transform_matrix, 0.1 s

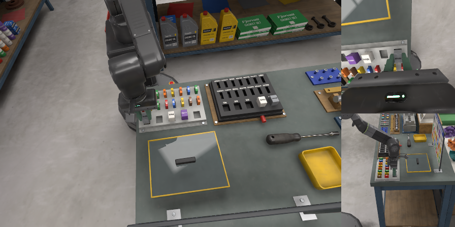R 588 13 48, 0 0 -100, -12 -99 0, 21. Base. Camera 926 81 588, -52 3 -86, 21 97 -9
matrix: 0.993 -0.121 -0.001 0.588 -0.121 -0.993 -0.002 0.013 -0.001 0.002 -1.000 0.048; gripper: 0.021
base: 0.000 0.000 0.000

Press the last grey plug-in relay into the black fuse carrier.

matrix: 0.993 -0.121 -0.001 0.589 -0.121 -0.993 -0.003 0.016 -0.001 0.003 -1.000 0.078; gripper: 0.000
